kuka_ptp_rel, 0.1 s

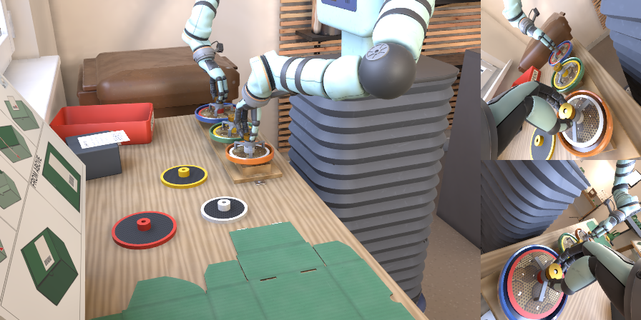R joints 66 71 -97 108 133 -42 -72, 342 -219 90, 0 -1 -100, -24 97 -1, 21, tips 12 21 104, 21 56 105, 5 53 105. L joints 41 53 -65 118 71 -54 10, 346 90 90, 0 1 -100, -28 96 1, 21, tips 10 -23 104, 20 -58 104, 5 -54 104. Torso joints 305. Base. Camera 671 1127 529, -26 -87 -42, -96 29 -2

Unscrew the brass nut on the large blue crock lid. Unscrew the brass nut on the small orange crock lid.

R: PTP_REL {A1 1.19, A2 -2.91, A3 0.14, A4 -2.81, A5 2.28, A6 -8.69, A7 -4.85}
R: GRIP(5.8)
L: PTP_REL {A1 -4.39, A2 -2.89, A3 2.86, A4 2.38, A5 -8.28, A6 -7.93, A7 15.32}
L: GRIP(5.9)
